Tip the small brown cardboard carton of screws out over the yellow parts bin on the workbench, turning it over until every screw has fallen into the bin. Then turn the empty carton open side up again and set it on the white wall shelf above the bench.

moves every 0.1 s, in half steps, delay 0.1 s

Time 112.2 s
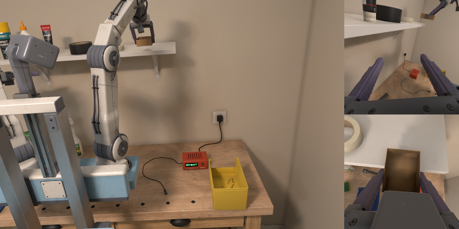C524 R463550573501578563600499499070e439548482 L338576557591507542542475413080e330548482

R476500539
R487500518500500500500
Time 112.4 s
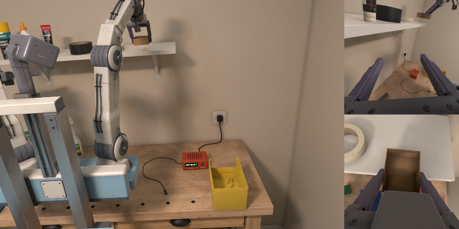C524 R460550577501578563600500499070e440548485 L338576557591507542542475413080e330548482

hold
R499500502
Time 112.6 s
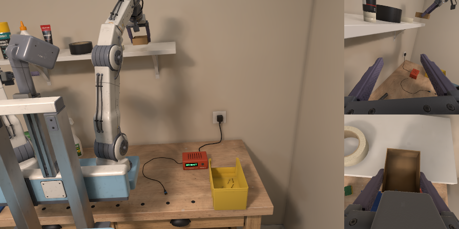C524 R460550578501578563600500499070e440549486 L338576557591507542542475413080e330548482

hold
hold
R502502517
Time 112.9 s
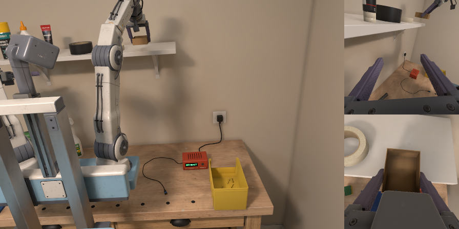C524 R460550578501578563600500499070e440549486 L338576557591507542542475413080e330548482

R501506535
R501514558
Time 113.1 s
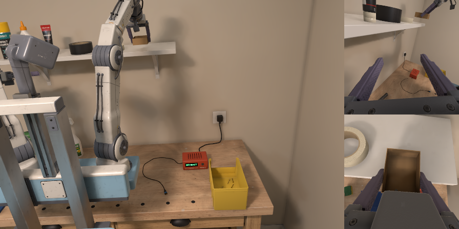C524 R460550580501578563600500499070e441549488 L338576557591507542542475413080e330548482

R502522570
R502530565
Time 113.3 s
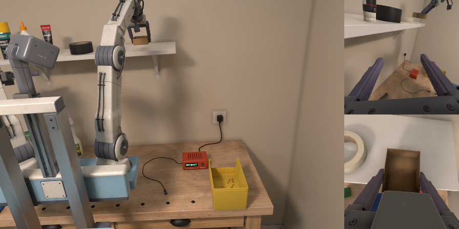C524 R460552586501578563600500499070e442551493 L338576557591507542542475413080e330548482

R502536554
R501536535
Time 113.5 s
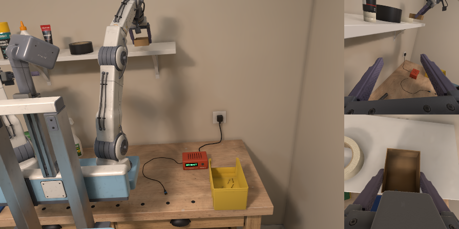C524 R460555591501578563600500499070e442552497 L338576557591507542542475413080e330548482

R501534519
R500526509
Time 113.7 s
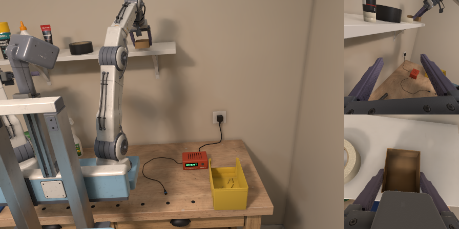C524 R460558593501578563600500499070e442552496 L338576557591507542542475413080e330548482

R499518502
hold
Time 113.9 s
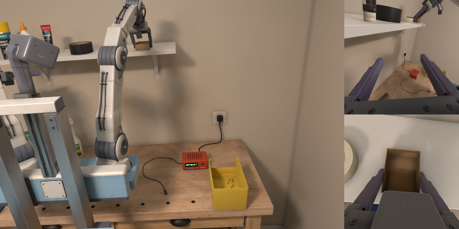C524 R460560593501578563600500499070e442551495 L338576557591507542542475413080e330548482

hold
hold
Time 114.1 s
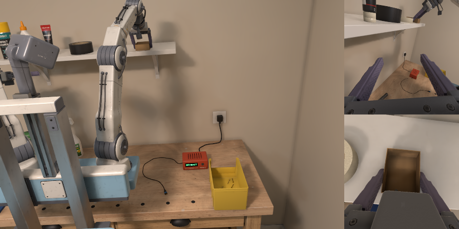C524 R460560593501577563600500499070e441551495 L338576557591507542542475413080e330548482

hold
R500500500500500500500
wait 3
R500500500500500500510
hold
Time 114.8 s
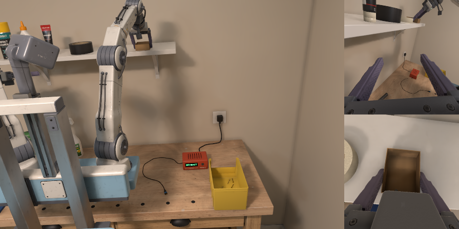C524 R460560593501577563600500499070e441551495 L338576557591507542542475413080e330548482

hold
hold
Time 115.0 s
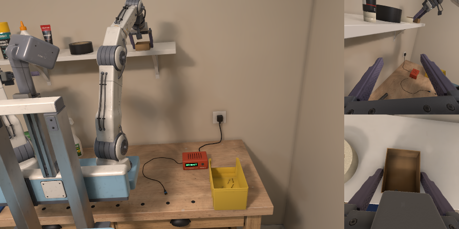C524 R460560593501577563600500499080e441551495 L338576557591507542542475413080e330548482

R500494496
R501482487
R500462468
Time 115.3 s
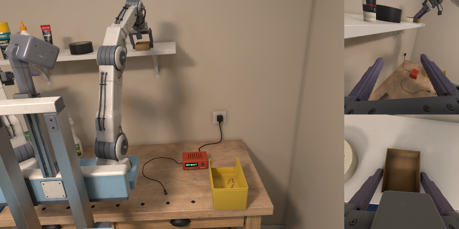C524 R460559593501577563600500499080e441551494 L338576557591507542542475413080e330548482

R499436442
R498420414
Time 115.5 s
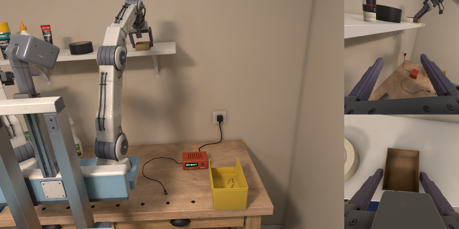C524 R460556590501577563600500499080e442551494 L338576557591507542542475413080e330548482

R499422389
R498438382
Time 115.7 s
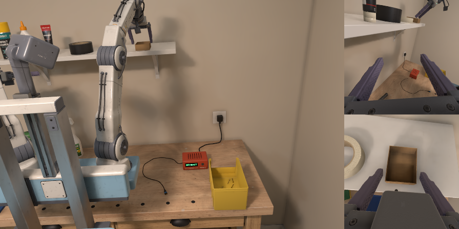C524 R460549583501577564600500499080e442550491 L338576557591507542542475413080e330548482

R498460391497500501500
R496480417
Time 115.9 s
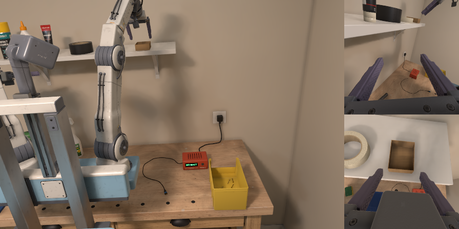C524 R460544573501577564600500499080e440548485 L338576557591507542542475413080e330548482

R497492452
R498498478
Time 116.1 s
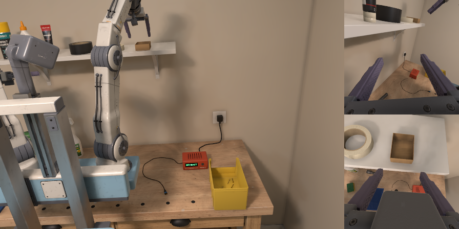C524 R460542566501578563600500499080e439548481 L338576557591507542542475413080e330548482

R499500493500500500500
hold
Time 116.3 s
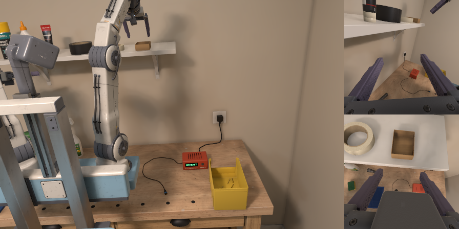C524 R460542565500578563600500499080e439548481 L338576557591507542542475413080e330548482

hold
hold
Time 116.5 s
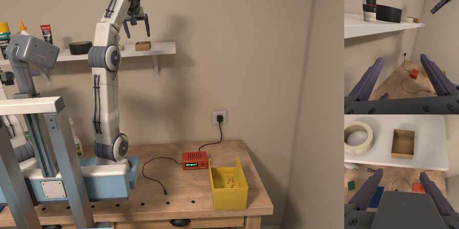C524 R460542565500578563600500499080e439548480 L338576557591507542542475413080e330548482

hold
hold
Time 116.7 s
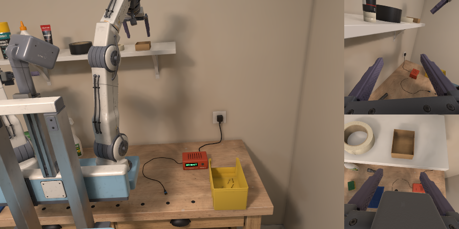C524 R460542565500578563600500499080e439548480 L338576557591507542542475413080e330548482

hold
hold
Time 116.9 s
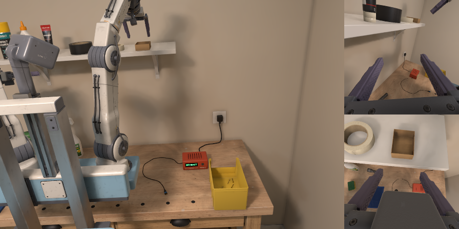C524 R460542565501578563600500499080e439548480 L338576557591507542542475413080e330548482

hold
hold
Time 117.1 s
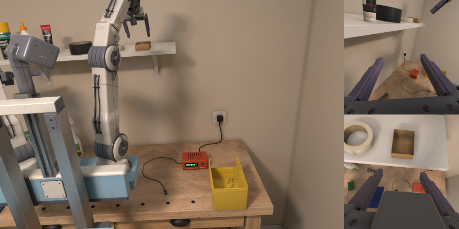C524 R460542565501578563600500499080e439548480 L338576557591507542542475413080e330548482

hold
hold
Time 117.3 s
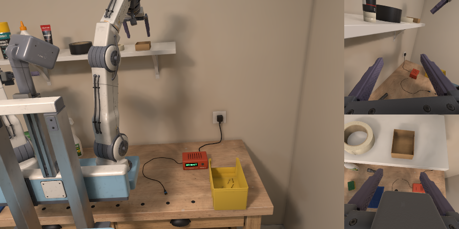C524 R460542565501578563600500499080e439548480 L338576557591507542542475413080e330548482

done
